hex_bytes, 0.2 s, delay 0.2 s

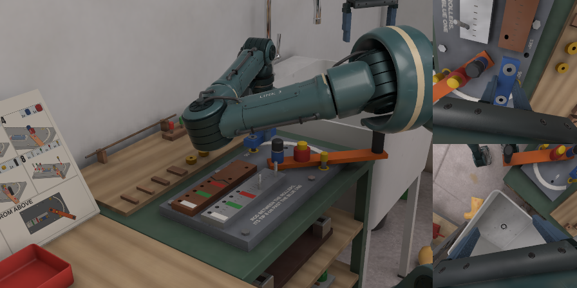R 375 317 1302, 0 100 0, -97 0 -26, 110. L 84 513 1144, 0 100 1, -79 0 62, 30. Base. Camera 581, -2 42 91, 100 5 0

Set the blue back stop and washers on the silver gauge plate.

8008008008008008000009A46AF7B4800800800FDF800800800
